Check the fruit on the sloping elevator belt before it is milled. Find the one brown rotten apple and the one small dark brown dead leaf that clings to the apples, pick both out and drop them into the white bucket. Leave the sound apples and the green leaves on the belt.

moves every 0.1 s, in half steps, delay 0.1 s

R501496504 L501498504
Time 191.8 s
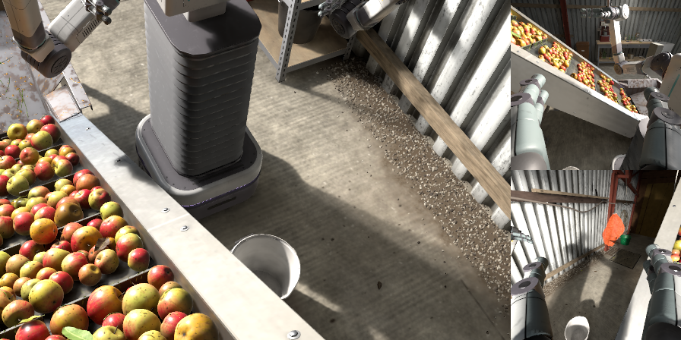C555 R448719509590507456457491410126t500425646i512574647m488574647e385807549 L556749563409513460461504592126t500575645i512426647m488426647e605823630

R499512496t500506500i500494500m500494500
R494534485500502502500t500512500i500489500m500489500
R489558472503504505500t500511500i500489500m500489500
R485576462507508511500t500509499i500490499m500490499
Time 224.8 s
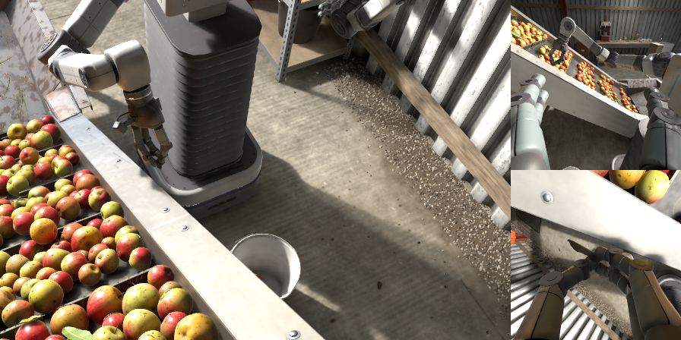C555 R471785453528586458425547546000t500495644i512507646m488505644e402788532 L557749563409513461461503592126t500575645i512426647m488426647e605823630

R567562564501498498500t500505498i500492497m500498500
R563568559501498496500t500502499i500495498m500501500
R563574555i500496498
R559576550501498498500t500502499m500501500
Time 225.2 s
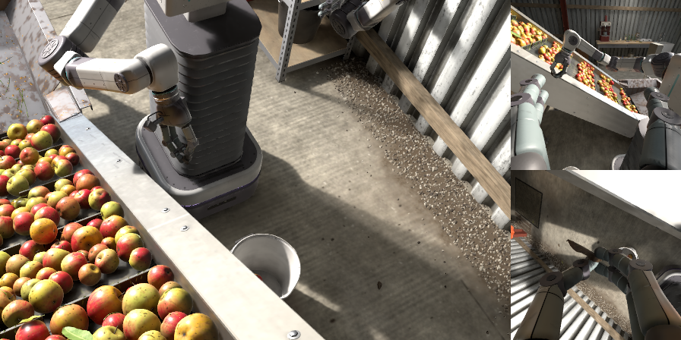C555 R485799466531586459425549546000t500494645i512506646m488505645e400796534 L557749563409513461461503592126t500575645i512426647m488426647e605824630

R559582550501498498500e513546511
R556584544501498496500
R555584542
R551584539500498498500
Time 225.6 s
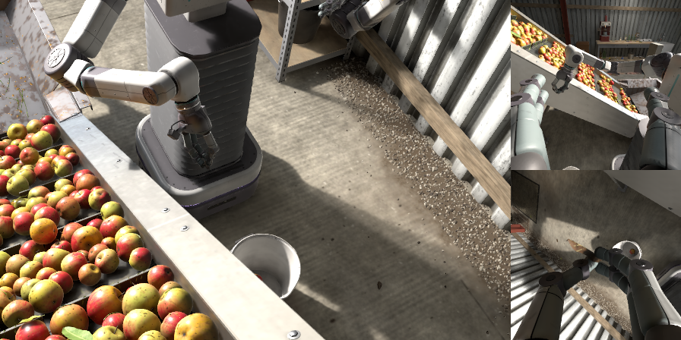C555 R498818475533585460426550545000t500494645i512506646m488506645e402805537 L557749563409513460461503592126t500575645i512426647m488426647e605824630

R551588539500498498500
R550592537499498496500
R549590533
R549592532501498498500
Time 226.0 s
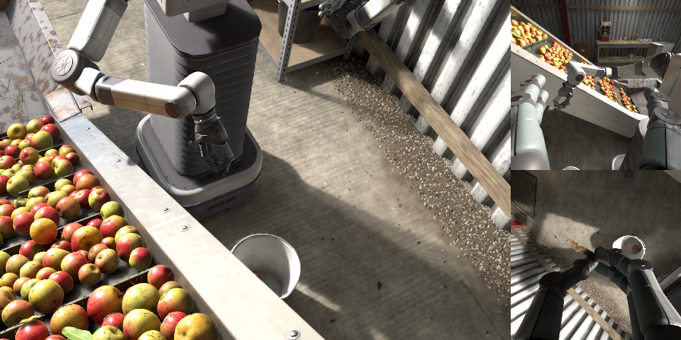C555 R509838483535585460426551544000t500494645i512506646m488506645e404813540 L557749563409513460461504592126t500575645i512426647m488426647e605824630

R547594532501498498500
R544596531499498496500
R544594529
R544596529
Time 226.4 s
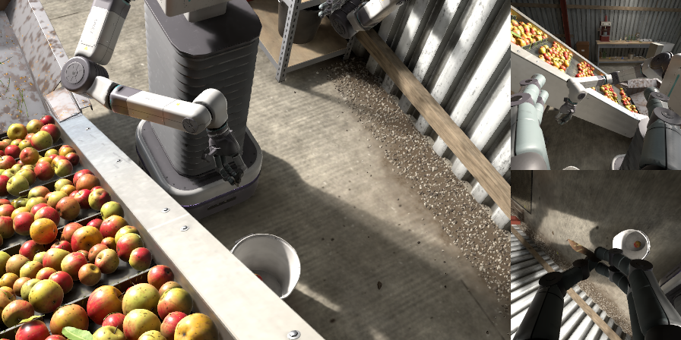C555 R519859489537584461427553543000t500494645i512506646m488506645e409822544 L557749563409513460461503592126t500575645i512426647m488426647e605824630

R543596527500500498500
R542594523501498496500t500503499i500495498m500499500e537542526
R543598525501498496500i500496498
R541596523t500504499i500495498
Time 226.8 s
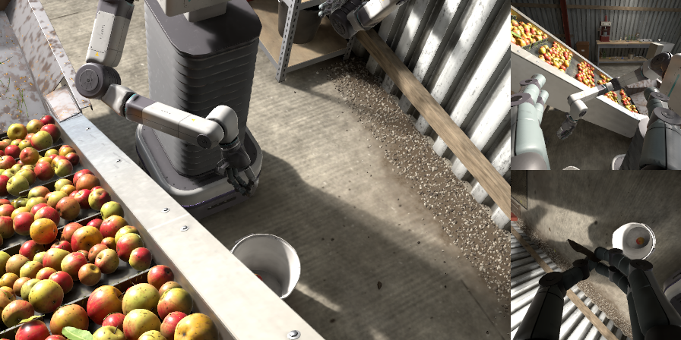C555 R529880494539584462427554543000t500494645i512506646m488506645e416830549 L557749563409513460461503592126t500575645i512426647m488426647e605823630

R539600524499498496500t500505498i500494497m500498499
R538598522t500506497i500493497
R538598520t500507497i500492497m500497499
R540600519500500498500t500507496i500491496m500496498
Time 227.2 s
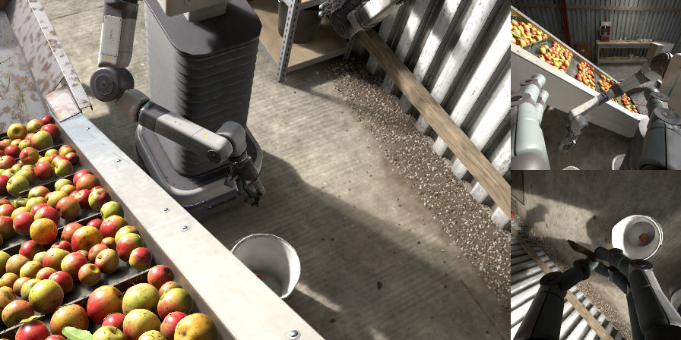C555 R538902499541583462428555542000t500495645i512506646m488505645e425838554 L557749563409513460461504592126t500575645i512426647m488426647e605823630

R539600517499500496500
R537598518t500507497
R535600518500498498500m500497499
R535594516
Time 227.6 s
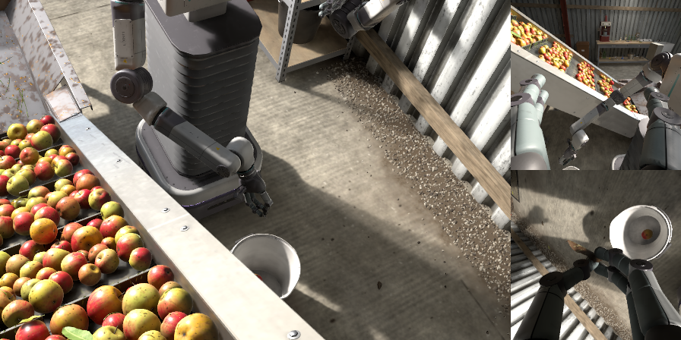C555 R547925503542582462429556542000t500495644i512506646m488504644e438842559 L557749563409513460461504592126t500575645i512426647m488426647e605823630

R532586513
R526572512
R518554508
R507528504
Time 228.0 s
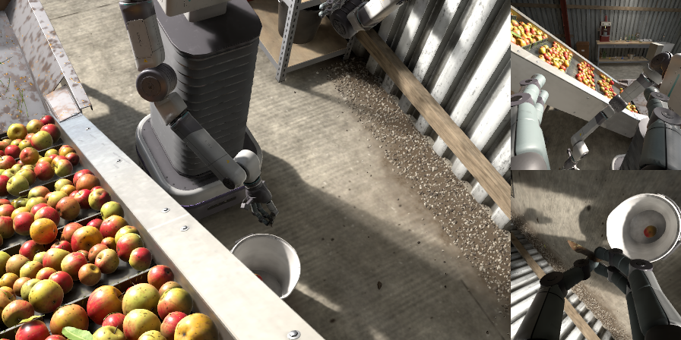C555 R553943505543582462429556541000t500495645i512506646m488504644e456842563 L557749563409513460461503592126t500575645i512426647m488426647e605823630

Rt500504498i500493497m500499500
Rt500501499i500495498m500501500
hold
Rt500502499m500501500
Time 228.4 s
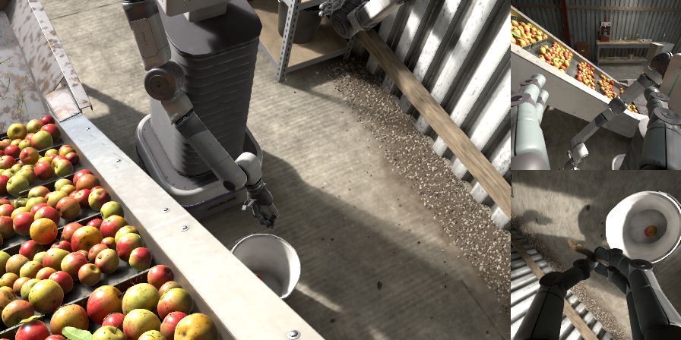C555 R554946505543582462429557541000t500494645i512506646m488505645e462841563 L557749563409513460461504592126t500575645i512426647m488426647e605823630

hold
R496496501
R496496499
hold
hold
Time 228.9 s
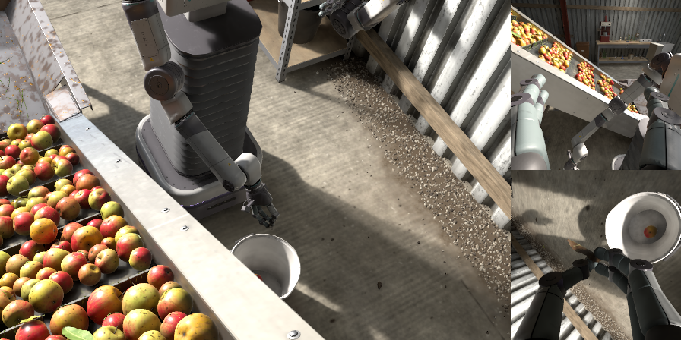C555 R554946505543582462428556541000t500494645i512506646m488505645e462841563 L557749563409513460461503592126t500575645i512426647m488426647e605823630

hold
Rt500502499i500498499
Rt500499500i500499500
Ri500501500m500501500
Rt500498500i500502500m500502500
Rt500498500i500503500m500503500
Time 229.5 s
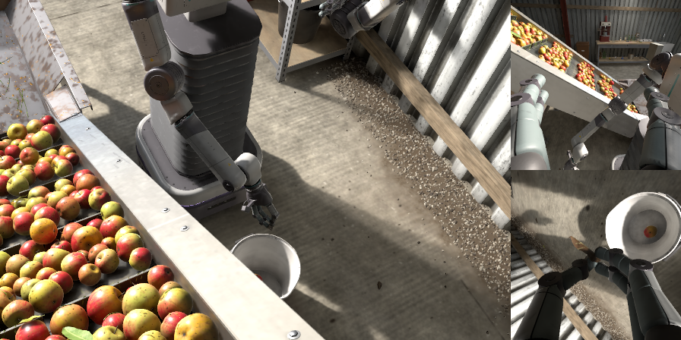C555 R554946505543582462429556541000t500493645i512507647m488506645e462841563 L557749563409513460461504592126t500575645i512426647m488426647e605823630

Rt500497500i500503500m500504500
Rt500490500i500509500m500510501
Rt500485500i500513500m500516501
Rt500482500i500517500m500520501
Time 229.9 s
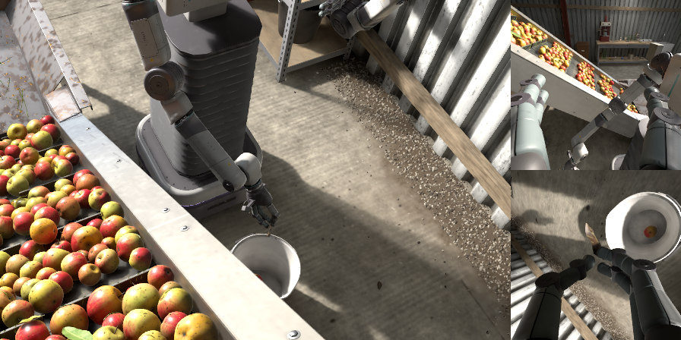C555 R554946505543582462429556541004t500489645i512511646m488510645e462841563 L557749563409513460461504592126t500575645i512426647m488426647e605823630

Rt500483500i500517500m500518501
Rm500511501
hold
hold
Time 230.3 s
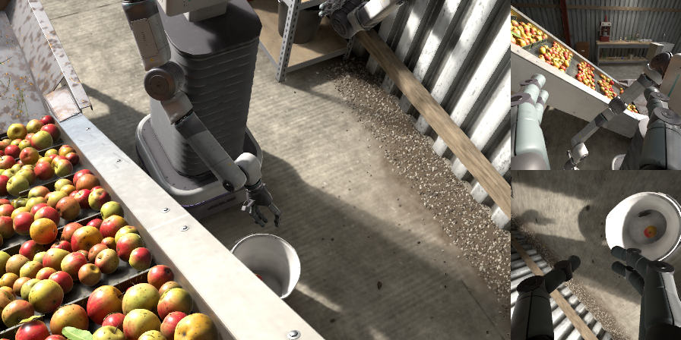C555 R554946505543582462429556541044t500469645i512530647m488531646e462841563 L557749563409513460461504592126t500575645i512426647m488426647e605823630

hold
hold
hold
hold
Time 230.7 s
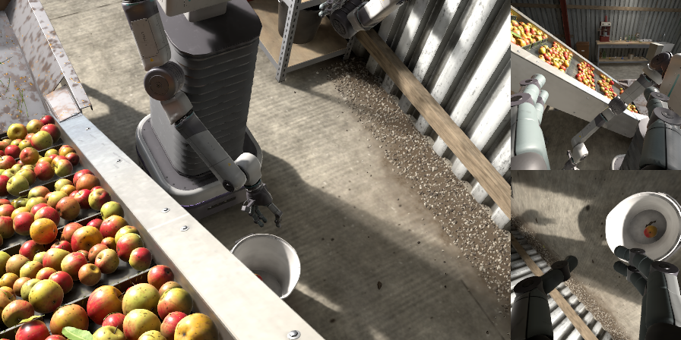C555 R554946505543582462429556541048t500467645i512532647m488532647e462841563 L557749563409513460461504592126t500575645i512426647m488426647e605823630

R496474509t500494500i500506500m500506500
R494448518t500489500i500511500m500512500
R492428527t500485500i500515500m500515500
R493416530
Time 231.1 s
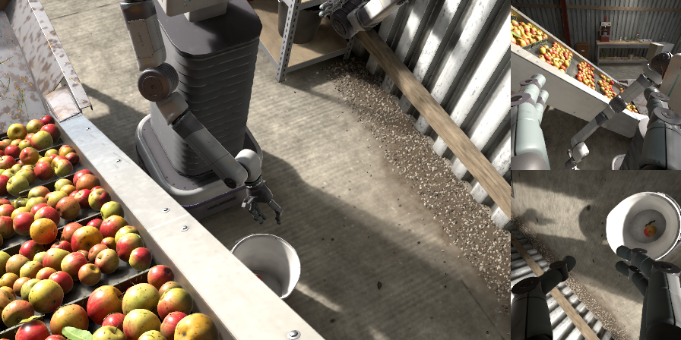C555 R554943506543582462429556541053t500464645i512535647m488535647e455843563 L557749563409513460461503592126t500575645i512426647m488426647e605824630

R493414530
R494420528
R495434524
R497452515
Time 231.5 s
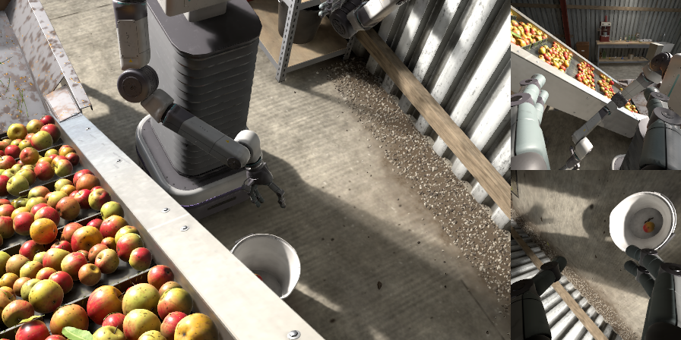C555 R552924513543582462429556541079t500451645i512547647m488547647e441845563 L557749563409513460461504592126t500575645i512426647m488426647e605824630

R498474509
hold
hold
hold
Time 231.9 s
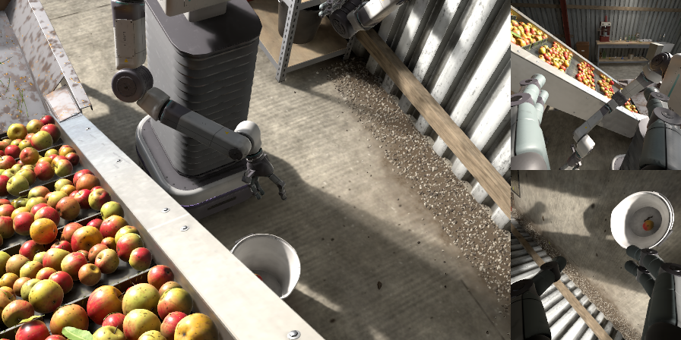C555 R552918515543582462429556541079t500451645i512548647m488548647e438845562 L557749563409513460461503592126t500575645i512426647m488426647e605824630

hold
hold
R500496500
hold
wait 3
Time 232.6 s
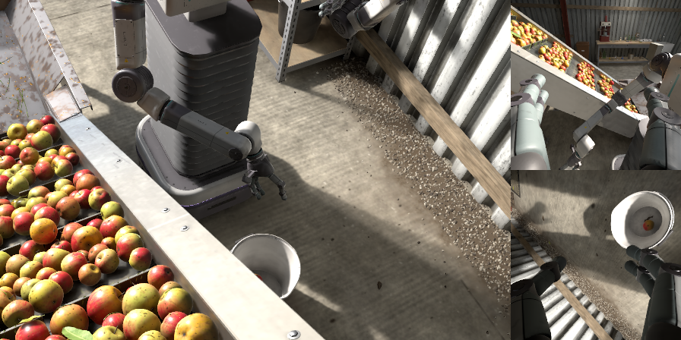C555 R552917515543582462429556541079t500451645i512548647m488548647e438845562 L557749563409513460461504592126t500575645i512426647m488426647e605823630

hold
hold
hold
hold
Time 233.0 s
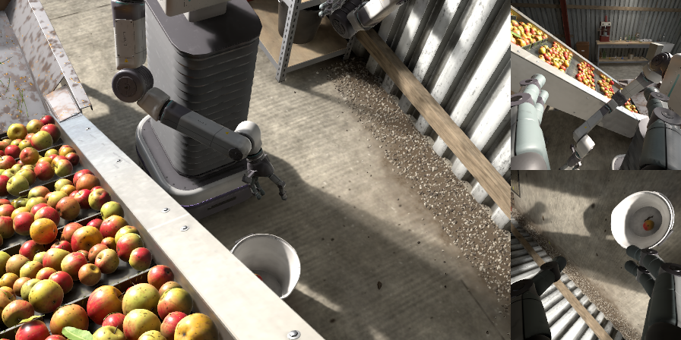C555 R552917515543582462429556541079t500451645i512548647m488548647e438845562 L557749563409513460461504592126t500575645i512426647m488426647e605823630

done
